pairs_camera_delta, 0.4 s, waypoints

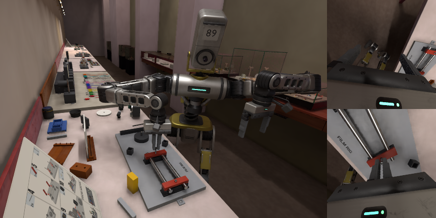R -33 165 766, -7 94 33, -98 0 -21, 8. L 354 90 693, -7 92 38, -91 10 -40, 110. Base. Camera 1354, 7 -92 -38

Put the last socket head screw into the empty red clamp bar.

R: position x=-2 y=+13 z=+5 grip=-8 | L: position x=+0 y=+0 z=+0 | base forward=+0 left=+0 turn_left=+0.0
